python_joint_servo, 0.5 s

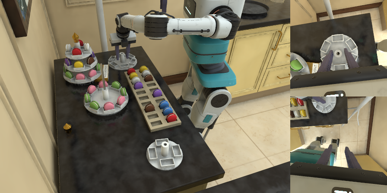R joints 134 52 -88 134 -45 97 -95, 240 -179 249, 0 0 -100, 0 -100 0, 50. L joints 99 16 -108 89 -78 55 -8, 486 -43 37, 8 -33 -94, -98 -21 -1, 44. Torso joints 390. Base. Camera 472 1120 707, -7 -76 -64, -99 10 -1
right.servo_j([2.334, 0.910, -1.539, 2.331, -0.790, 1.688, -1.663])
right.gripper.move(0.050)
left.servo_j([1.731, 0.279, -1.890, 1.555, -1.361, 0.961, -0.148])
left.gripper.move(0.044)
torso.move(0.390)
base.move(0.000, 0.000, 0.000)

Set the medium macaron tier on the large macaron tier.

left.servo_j([1.730, 0.278, -1.890, 1.555, -1.363, 0.959, -0.146])
left.gripper.move(0.000)
